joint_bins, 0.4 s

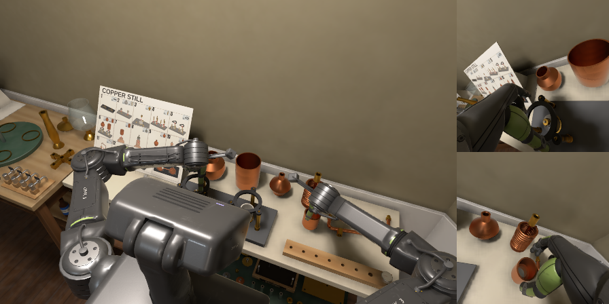R joints 95 45 -102 106 -126 68 -89, 556 -174 89, 5 15 -99, 95 -30 1, 64, tips 14 7 124, 23 87 125, 7 86 125, -10 40 66, -21 39 59. L joints 87 44 -80 114 54 -107 95, 493 214 143, -2 3 -100, -83 -55 0, 70, tips 15 12 123, 15 -104 124, 6 -43 74, -10 -40 64, -22 -39 59. Torso joints 408. Base. Camera -141 -159 909, 69 29 -67, 39 -92 1

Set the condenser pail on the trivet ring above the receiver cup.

128 128 127 128 127 127 129 171 128 128 128 128 128 128 128 128 128 128 128 128 128 128 128 146 110 116 93 136 167 85 189 128 129 128 128 128 128 128 128 128 128 128 129 128 128 128 130 128 128 128
